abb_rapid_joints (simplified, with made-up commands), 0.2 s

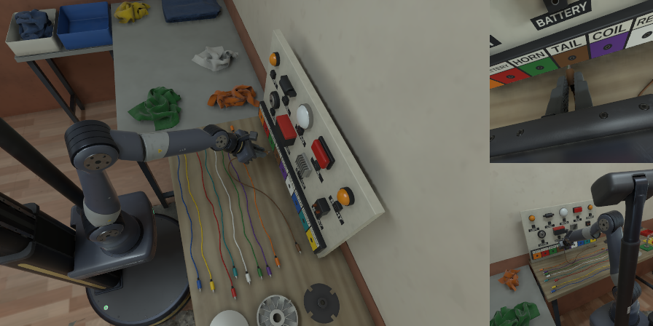R joints -14 23 89 -27 22 35, 632 102 106, 75 1 -66, 0 -100 -1, 12. Torso joints 356. Base. Camera 394 -395 925, 17 49 -86, 96 -27 4
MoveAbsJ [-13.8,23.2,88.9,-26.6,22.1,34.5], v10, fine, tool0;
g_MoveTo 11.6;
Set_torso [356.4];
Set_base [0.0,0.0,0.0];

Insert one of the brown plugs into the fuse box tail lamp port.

MoveAbsJ [-13.6,23.7,89.1,-27.4,21.1,35.4], v30, fine, tool0;
g_MoveTo 0.0;
